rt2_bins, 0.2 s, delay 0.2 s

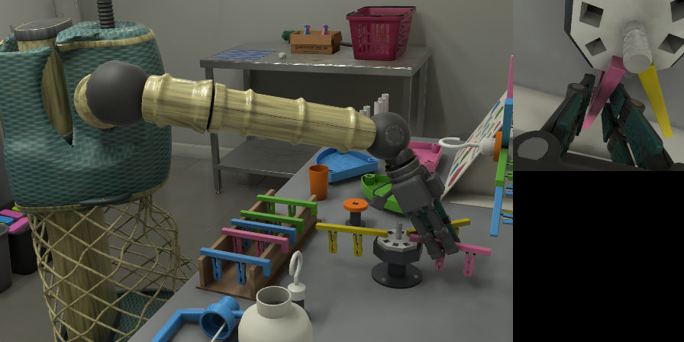R 800 -731 80, 45 -20 -87, 41 91 0, 21. Camera 466 -1692 615, -1 93 -36, 100 -1 -5

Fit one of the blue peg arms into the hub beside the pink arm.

0 128 127 132 128 128 128 206
